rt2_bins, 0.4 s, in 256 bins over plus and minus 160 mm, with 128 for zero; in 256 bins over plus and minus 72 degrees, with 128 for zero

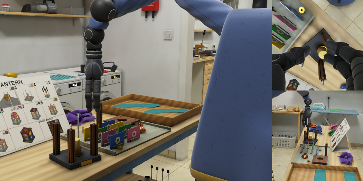R 613 69 209, -2 1 -100, -60 80 2, 29, tips 0 -26 177, 15 25 178, -15 25 178. Camera -243 975 506, 58 -79 -19, -80 -59 2

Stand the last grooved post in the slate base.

0 177 70 126 128 128 131 207 128 128 128 128 128 128 128 128 128
